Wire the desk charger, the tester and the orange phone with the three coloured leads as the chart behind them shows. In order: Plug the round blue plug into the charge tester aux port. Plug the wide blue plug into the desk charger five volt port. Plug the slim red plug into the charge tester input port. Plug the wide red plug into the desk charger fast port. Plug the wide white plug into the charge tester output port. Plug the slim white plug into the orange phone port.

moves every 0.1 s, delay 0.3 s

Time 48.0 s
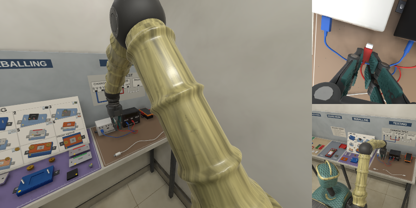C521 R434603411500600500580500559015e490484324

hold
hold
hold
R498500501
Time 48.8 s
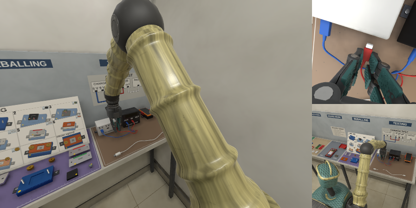C521 R433605412499600500580500560015e490486325

R496500504
R496500504
R497500505
R496499506
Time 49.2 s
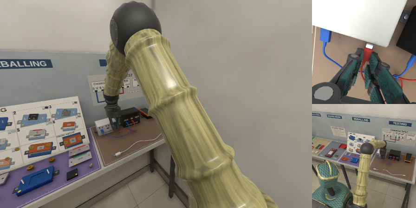C521 R431605414499600500580500560015e488487327

R495499507
R494500508
R493500509
R494500509
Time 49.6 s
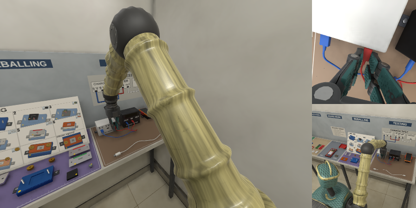C521 R430605415500600499580500560015e487489329

hold
hold
hold
R498500502
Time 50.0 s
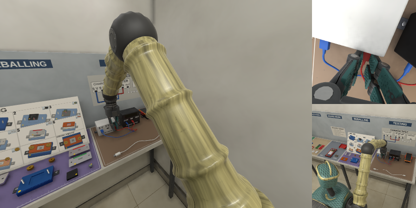C521 R429605417501600499580500560015e487490330

R501500499
hold
R501499499500500500500
R502499499
hold
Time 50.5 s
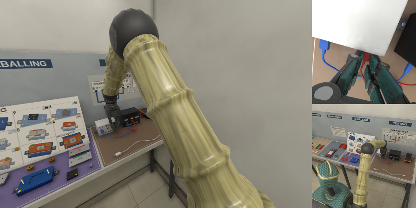C521 R430605416500600500580500560015e488489328

R501499499500500500512
hold
hold
hold
R500499499
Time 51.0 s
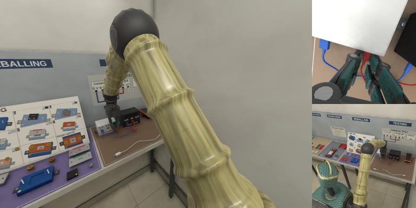C521 R430605416499600500580500560027e488489328

R501490498
R502481495500499500500
R508480484500491500500
R513486473500482500500
R515493470500476500500
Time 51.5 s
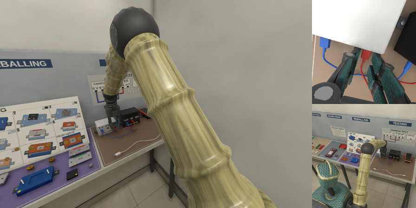C521 R430602415500600500580500560027e489487326

R514497472500473500500
R512500474499471499500
R512500475499471499500
R511500477499471500500
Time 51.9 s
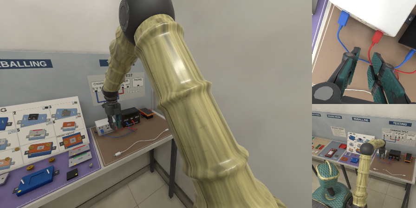C521 R435597405499600501560500580027e500478322

R511500477499471500500
R511499477500471500500
R511499477500471500500e527493500
R511499476499471500500
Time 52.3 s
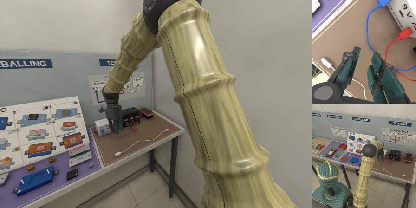C521 R441597393500600500515500599027e513474322

R512500475499471500500
R513501474500471500500
R513501473500472500500
R511509474499475500500
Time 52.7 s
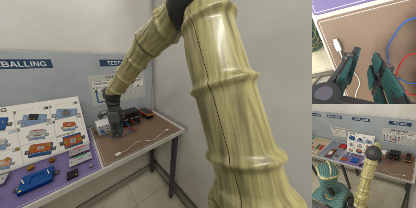C521 R446597384500600500476500597027e525472322

R510518479499481500500
R506522488500489499500
R502519495
R500511499
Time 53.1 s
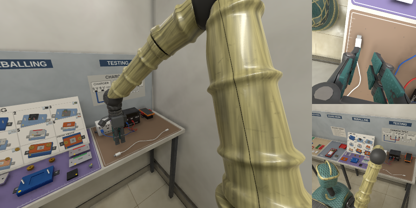C521 R451600373499600500441500581027e535472324

R501504500
R500500500
hold
hold
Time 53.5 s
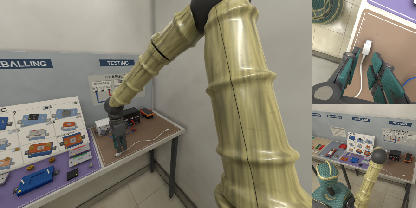C521 R452607371500600501436500577027e533473326

hold
R500505499
R499511499500500501500
R499514500
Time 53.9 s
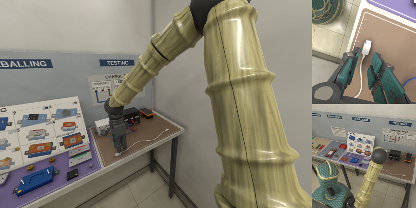C521 R452607371500600500436500577027e533473326

R500513500
R500511500
R500510500
R500506500
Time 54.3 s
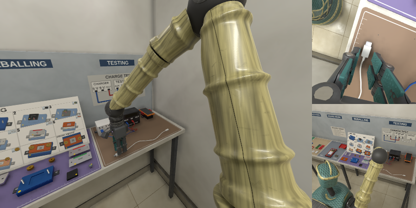C521 R452611371500600500436499577027e531474328

hold
hold
R500501500500500500473
hold
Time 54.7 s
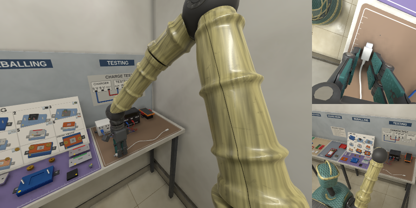C521 R452615371500600500436499577027e530475329

hold
R499501500
R499496500
R499485500
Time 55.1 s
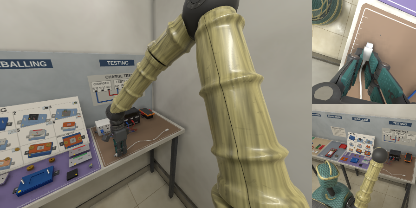C521 R452615371500600500436500577015e530475329

R500472501500504500500
R502463503500510500500
R505465514500517500500
R510476531500524500500
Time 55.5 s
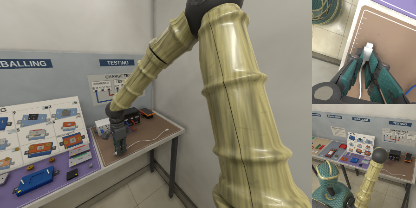C521 R452609371499600500438499578015e533473326

R513489543499528500500
R514498546500530499500
R514500544501530499500
R513500542501530499500
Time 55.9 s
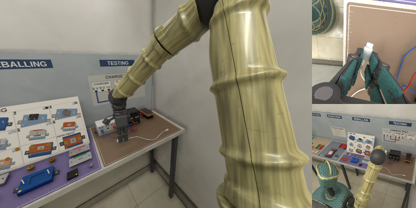C521 R456598385499600499472500596015e534471323

R513500541501530500500
R513501541501530500500
R513501541501530500500
R513501542501530500500
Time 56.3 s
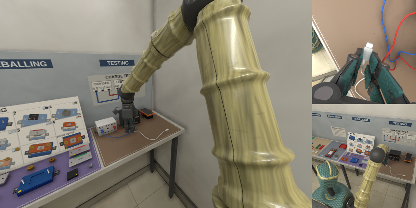C521 R462598404499600500517500599015e527474326

R514501545500530500500
R515501547500530499500
R513504545501527499500
R508510539501522500500
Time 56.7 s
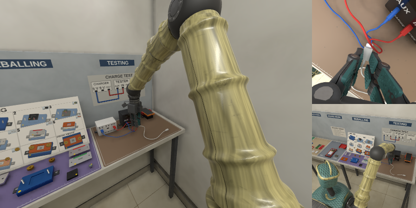C521 R467598420499600500554501584015e520478332

R503514529501515500500
R499515517501508500500
R499510507501504500500
R500504501
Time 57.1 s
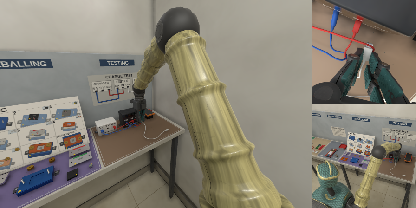C521 R471602437499600499578501562015e513487340

hold
R499500500
hold
hold
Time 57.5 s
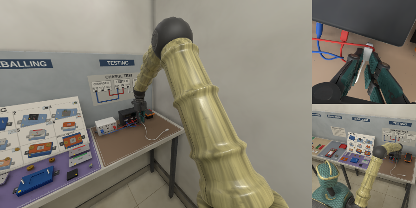C521 R470605439499600500581501559015e511488342

hold
R498499500
R496500502
R496501502
R497501502
R497499503
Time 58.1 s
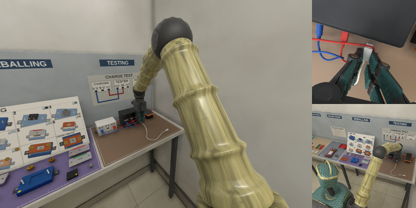C521 R470605439499600500580501559015e511489342

R497499504
R497500504
R497501504
R496499506
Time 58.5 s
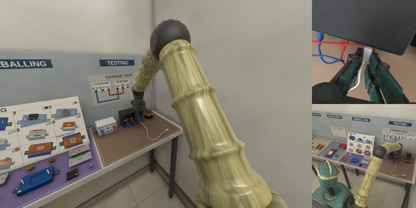C521 R468605441499600500580501559015e510490343

R495499507
R494499507501500500500
R494500507
hold
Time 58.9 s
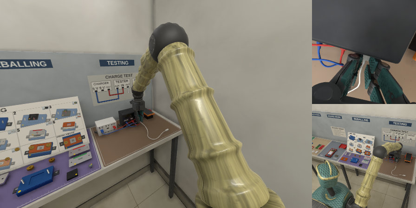C521 R467605443500600499580501559015e509492345

R496500506
R496500506
hold
hold
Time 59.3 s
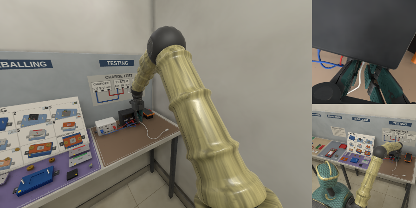C521 R466605443500600499581500559015e508493346

R495500507
R494500508
hold
R494500508
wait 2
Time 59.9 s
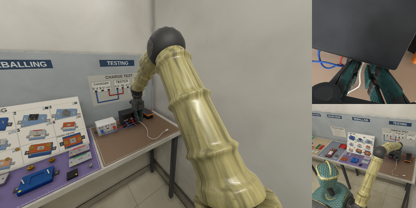C521 R466605444501600498580500559015e507493347

hold
R498500502
R501500499
R501499498
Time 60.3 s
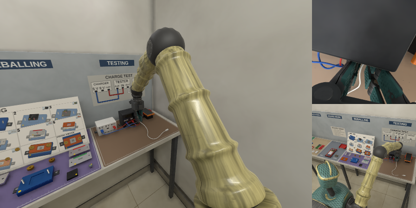C521 R466605444501600498580500560015e507493347

R502499498
hold
hold
hold
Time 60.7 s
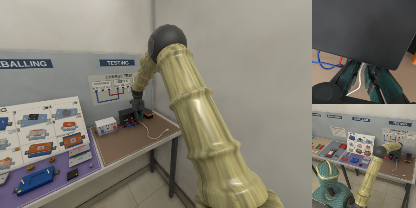C521 R466605443500600500581500559015e509492345

R504499495
R507498491
R511498489
R510497491
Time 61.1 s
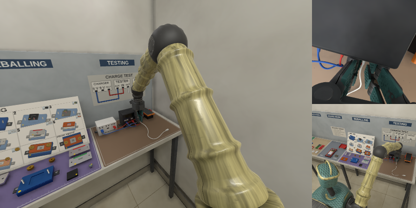C521 R467605442499600501580500560015e509491344

R506499495
R501499499
R499500500
hold
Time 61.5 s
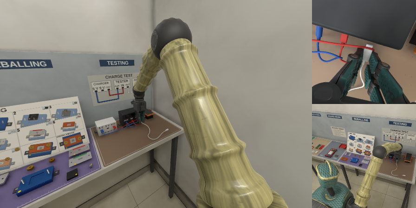C521 R471605439499600500580500559015e512488342

hold
hold
R498500501
R495501502
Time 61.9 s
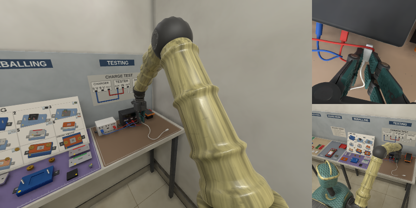C521 R470605439499600500580500559015e511488342

R495501502
R495501503
R496500503
R497500504
R497500504
